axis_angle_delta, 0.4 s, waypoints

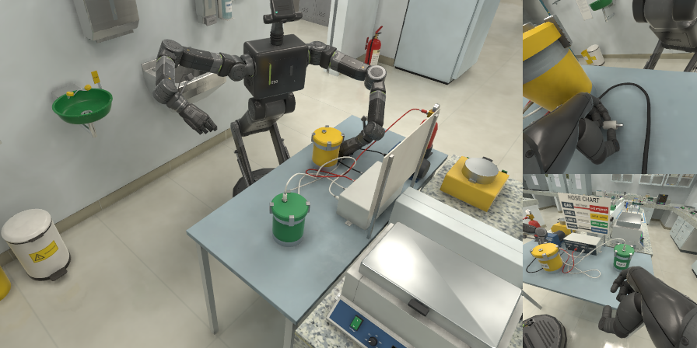R 399 -472 310, -18 49 -85, 94 34 0, 15, tips 18 26 107, 17 68 108, 6 44 75, -10 40 66, -21 39 59. L 433 177 -5, -26 12 -96, 33 94 3, 5, tips 18 -31 106, 18 -60 107, 6 -44 74, -10 -40 66, -22 -39 60. Base. Camera 1627 -799 1126, -70 31 -64, 40 91 0

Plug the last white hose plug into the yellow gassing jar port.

right position: 0.0 0.0 0.0; rotation: -0.75 -0.66 -0.11 0.1; gripper: 1.5; thumb: 0.0 0.0 0.0; index: 0.0 0.0 0.0; middle: 0.0 0.0 0.0; ring: 0.0 0.0 0.0; little: 0.1 0.0 0.0
left position: 0.0 0.1 -0.2; rotation: 1.00 0.09 0.01 0.7; gripper: 0.0; thumb: 0.2 -2.2 -1.2; index: 0.3 1.8 -1.1; middle: 0.0 0.0 -0.5; ring: 0.0 0.0 -0.5; little: 0.1 -0.1 -0.3
base: 0.0 0.0 0.0
